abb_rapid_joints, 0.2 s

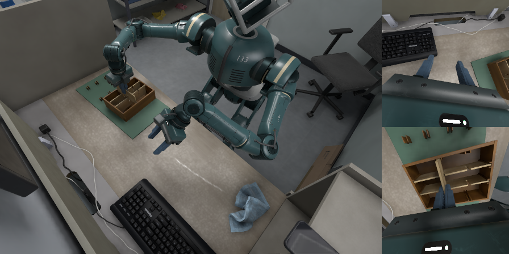R joints 70 65 -60 105 -96 104 125, 438 -340 107, 0 0 -100, -100 -4 0, 3. L joints 76 19 -53 94 -127 90 33, 578 28 219, 56 -29 -77, -46 -89 0, 55. Torso joints 261. Base. Camera 767 301 812, -46 -32 -83, -65 76 6
T_ROB_R: MoveAbsJ [70.2,64.5,-60.0,105.0,-95.5,103.7,125.3], vmax, fine, tool0;
T_ROB_R: g_MoveTo 2.8;
T_ROB_L: MoveAbsJ [75.6,19.4,-53.2,94.3,-126.9,89.5,32.5], vmax, fine, tool0;
T_ROB_L: g_MoveTo 54.9;
Set_torso [261.5];
Set_base [0.0,0.0,0.0];

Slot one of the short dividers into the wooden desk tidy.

T_ROB_R: MoveAbsJ [67.6,64.9,-61.0,105.1,-97.2,100.6,124.7], vmax, fine, tool0;
T_ROB_R: g_MoveTo 0.0;
T_ROB_L: MoveAbsJ [75.6,19.4,-53.2,94.2,-126.9,89.5,32.5], vmax, fine, tool0;
Set_base [0.1,0.0,0.0];
